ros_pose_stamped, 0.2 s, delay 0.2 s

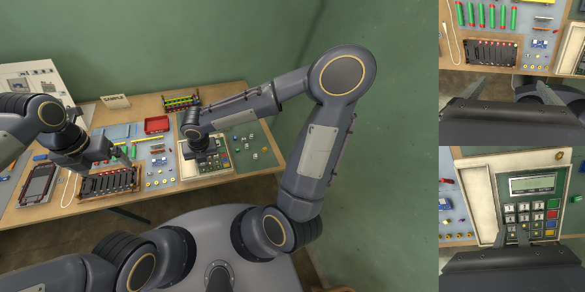R 330 -7 53, 0 0 -100, 1 -100 0, 20. L 301 265 178, 0 0 -100, 0 -100 0, 110. Base. Head -12 57. Camera 40 -13 607, 53 -11 -84, -20 -98 0
right_pose: {position: {x: 0.3305, y: -0.0070, z: 0.0530}, orientation: {x: 1.000, y: 0.007, z: -0.001, w: 0.000}}
right_gripper: {position: 0.0202}
left_pose: {position: {x: 0.3009, y: 0.2655, z: 0.1780}, orientation: {x: -1.000, y: 0.000, z: 0.001, w: 0.000}}
left_gripper: {position: 0.1100}
base: {forward: 0.0000, left: 0.0000, turn_left: 0.000}
head: {pan: -0.203, tilt: 0.999}

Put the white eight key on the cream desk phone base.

right_pose: {position: {x: 0.3325, y: -0.0110, z: 0.0655}, orientation: {x: 1.000, y: 0.007, z: 0.000, w: 0.000}}
right_gripper: {position: 0.0322}
left_pose: {position: {x: 0.3009, y: 0.2654, z: 0.1780}, orientation: {x: -1.000, y: 0.000, z: 0.001, w: 0.001}}
